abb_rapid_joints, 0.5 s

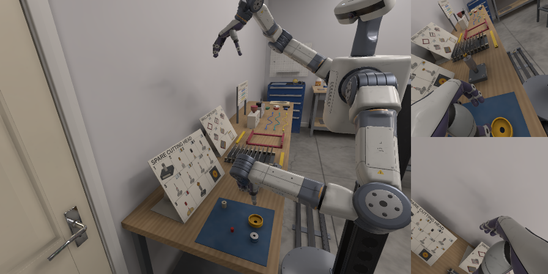R joints 121 12 -77 74 -99 100 -119, 564 3 648, 0 0 -100, 100 0 0, 96, tips 15 -12 123, 21 106 124, 4 106 125, -13 107 122, -28 104 102. L joints -1 51 -6 105 87 -82 -57, 378 303 120, -17 -5 -98, -26 96 0, 41, tips 15 -19 124, 24 -74 126, 6 -75 125, -10 -40 66, -21 -39 60. Torso joints 900. Camera 293 946 630, 37 -85 -37, -93 -37 -5
T_ROB_R: MoveAbsJ [121.5,12.2,-76.9,74.3,-98.5,99.9,-119.3], vmax, fine, tool0;
T_ROB_R: g_MoveTo 96.0;
T_ROB_R: Set_thumb [14.9,-12.0,123.1];
T_ROB_R: Set_index [21.1,105.6,124.2];
T_ROB_R: Set_middle [3.9,106.3,125.3];
T_ROB_R: Set_ring [-12.6,106.7,121.6];
T_ROB_R: Set_little [-28.1,104.4,102.2];
T_ROB_L: MoveAbsJ [-1.3,50.7,-5.7,105.1,86.9,-82.3,-57.3], vmax, fine, tool0;
T_ROB_L: g_MoveTo 40.5;
T_ROB_L: Set_thumb [15.1,-19.2,124.5];
T_ROB_L: Set_index [23.6,-74.4,125.5];
T_ROB_L: Set_middle [6.3,-75.0,125.1];
T_ROB_L: Set_ring [-9.6,-40.3,66.0];
T_ROB_L: Set_little [-21.3,-39.0,59.7];
Set_torso [900.4];

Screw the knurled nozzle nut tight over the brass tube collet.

T_ROB_R: MoveAbsJ [121.5,12.2,-76.8,74.1,-98.5,100.0,-119.4], vmax, fine, tool0;
T_ROB_L: MoveAbsJ [-7.5,52.9,-0.5,91.0,91.1,-82.2,-75.4], vmax, fine, tool0;
T_ROB_L: Set_thumb [15.1,-19.1,124.5];
T_ROB_L: Set_index [23.6,-74.2,125.5];
T_ROB_L: Set_middle [6.3,-75.5,125.3];
T_ROB_L: Set_ring [-9.7,-39.7,66.3];
T_ROB_L: Set_little [-21.1,-39.0,59.8];
